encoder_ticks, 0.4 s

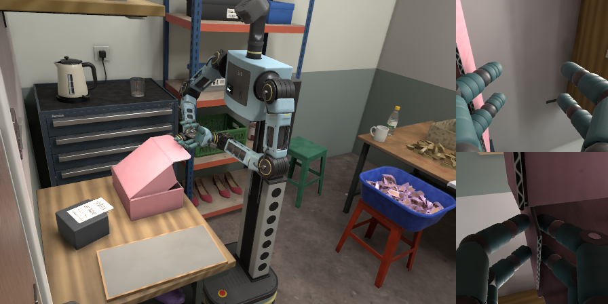R joints 27 45 -87 107 -69 -58 29, 464 -93 140, 95 29 -8, -29 96 6, 4, tips 18 -9 131, 19 11 131, -19 12 131, -19 -8 130. L joints 2 19 -78 107 -104 -84 -87, 356 19 268, 94 9 34, -34 -3 94, 55, tips 19 35 131, 19 -37 131, -19 -37 131, -19 35 131. Torso joints 910. Base. Camera 768 1182 823, -43 -78 -45, -90 43 9
2350,2565,1055,3269,1268,1386,2373,4,18,-9,131,19,11,131,-19,12,131,-19,-8,130,2068,2260,1165,3270,859,1090,1056,55,19,35,131,19,-37,131,-19,-37,131,-19,35,131,910,0,0,2048

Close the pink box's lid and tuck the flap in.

2304,2615,1035,3343,1225,1341,2364,21,18,-18,131,19,18,131,-19,19,131,-19,-18,131,2071,2263,1162,3270,848,1086,1057,55,19,35,131,19,-36,131,-19,-37,130,-19,36,131,910,0,0,2048
